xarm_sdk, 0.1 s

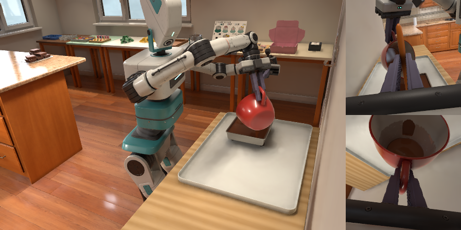R 533 -37 275, 30 -44 -85, 84 54 1, 14. L 509 219 275, -15 -99 -4, -99 15 0, 12. Base. Camera 596 -1194 762, -34 83 -44, 94 35 -7
right.set_servo_cartesian([533.5, -37.0, 275.3, 179.3, 32.0, 122.6])
right.set_gripper_position(92)
left.set_servo_cartesian([508.9, 219.3, 274.6, 177.1, -88.0, -95.5])
left.set_gripper_position(77)
base.move(0.0, 0.0, 0.0)

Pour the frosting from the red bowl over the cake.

right.set_servo_cartesian([549.1, -64.7, 264.4, 178.8, 21.0, 122.4])
right.set_gripper_position(0)
left.set_servo_cartesian([508.4, 219.0, 275.0, 177.6, -88.0, -96.0])
left.set_gripper_position(0)
